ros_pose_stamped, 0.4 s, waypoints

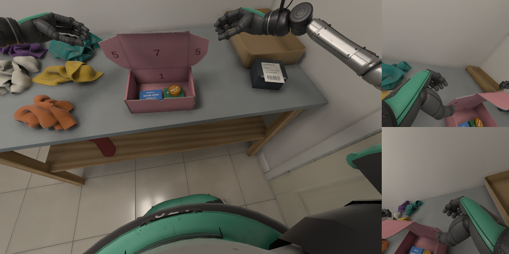R 623 -225 1004, 10 88 -47, 99 -11 0, 51, tips 15 14 125, 21 79 125, 4 80 126, -13 80 122, -28 82 109. L 665 214 1002, -8 -88 -47, -100 9 1, 51, tips 15 -14 124, 21 -79 125, 4 -80 125, -12 -81 122, -28 -83 109. Base. Camera 122 -15 1284, 49 -12 -86, -20 -98 2
right_pose: {position: {x: 0.6229, y: -0.2246, z: 1.0037}, orientation: {x: -0.638, y: -0.572, z: -0.384, w: 0.344}}
right_gripper: {position: 0.0506}
right_thumb: {thumb_x: 0.0150, thumb_y: 0.0139, thumb_z: 0.1246}
right_index: {index_x: 0.0214, index_y: 0.0795, index_z: 0.1254}
right_middle: {middle_x: 0.0038, middle_y: 0.0797, middle_z: 0.1256}
right_ring: {ring_x: -0.0126, ring_y: 0.0799, ring_z: 0.1217}
right_little: {little_x: -0.0279, little_y: 0.0819, little_z: 0.1088}
left_pose: {position: {x: 0.6652, y: 0.2136, z: 1.0016}, orientation: {x: 0.579, y: -0.633, z: 0.345, w: 0.382}}
left_gripper: {position: 0.0506}
left_thumb: {thumb_x: 0.0149, thumb_y: -0.0139, thumb_z: 0.1245}
left_index: {index_x: 0.0209, index_y: -0.0794, index_z: 0.1253}
left_middle: {middle_x: 0.0036, middle_y: -0.0797, middle_z: 0.1252}
left_ring: {ring_x: -0.0122, ring_y: -0.0807, ring_z: 0.1216}
left_little: {little_x: -0.0279, little_y: -0.0827, little_z: 0.1092}
base: {forward: 0.0000, left: 0.0000, turn_left: 0.000}

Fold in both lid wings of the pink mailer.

right_pose: {position: {x: 0.6191, y: -0.1948, z: 0.9871}, orientation: {x: -0.640, y: -0.570, z: -0.385, w: 0.343}}
right_gripper: {position: 0.0390}
right_thumb: {thumb_x: 0.0151, thumb_y: 0.0206, thumb_z: 0.1247}
right_index: {index_x: 0.0214, index_y: 0.0732, index_z: 0.1254}
right_middle: {middle_x: 0.0038, middle_y: 0.0723, middle_z: 0.1256}
right_ring: {ring_x: -0.0126, ring_y: 0.0735, ring_z: 0.1217}
right_little: {little_x: -0.0279, little_y: 0.0728, little_z: 0.1088}
left_pose: {position: {x: 0.6549, y: 0.1855, z: 0.9848}, orientation: {x: 0.581, y: -0.630, z: 0.346, w: 0.381}}
left_gripper: {position: 0.0397}
left_thumb: {thumb_x: 0.0149, thumb_y: -0.0200, thumb_z: 0.1245}
left_index: {index_x: 0.0209, index_y: -0.0730, index_z: 0.1253}
left_middle: {middle_x: 0.0037, middle_y: -0.0734, middle_z: 0.1252}
left_ring: {ring_x: -0.0122, ring_y: -0.0742, ring_z: 0.1217}
left_little: {little_x: -0.0278, little_y: -0.0757, little_z: 0.1091}
base: {forward: 0.0001, left: 0.0000, turn_left: 0.000}
